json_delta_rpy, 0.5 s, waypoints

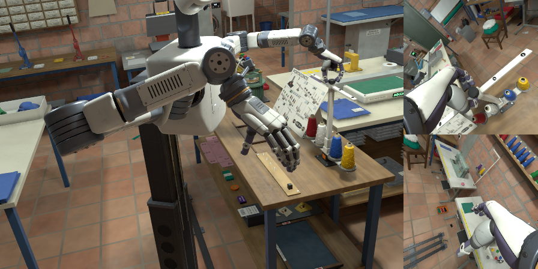R 358 -420 561, 0 -1 -100, 96 -29 0, 96, tips 15 -12 123, 21 106 124, 4 106 125, -13 107 122, -28 104 102. L 490 537 411, -1 0 -100, -93 -36 1, 32, tips 15 -23 124, 24 -71 125, 7 -70 125, -10 -40 62, -22 -40 57. Base. Camera 471 -1135 976, -31 84 -44, 95 30 -10

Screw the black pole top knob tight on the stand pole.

{"right": {"position": {"x": 1.0, "y": 0.1, "z": -0.8}, "thumb": {"thumb_x": -0.1, "thumb_y": 0.0, "thumb_z": 0.0}}, "left": {"position": {"x": 0.0, "y": 0.7, "z": 0.1}, "rotation": {"roll": 0.1, "pitch": 0.0, "yaw": 53.2}, "grip": 0.33, "thumb": {"thumb_x": 0.2, "thumb_y": -0.2, "thumb_z": 0.0}, "index": {"index_x": 0.0, "index_y": -0.1, "index_z": 0.0}, "middle": {"middle_x": 0.0, "middle_y": -0.1, "middle_z": 0.0}, "ring": {"ring_x": 0.0, "ring_y": -0.7, "ring_z": 3.2}, "little": {"little_x": 0.7, "little_y": 0.3, "little_z": 0.6}}, "base": {"forward": -0.2, "left": 0.4, "turn_left": 0.0}}
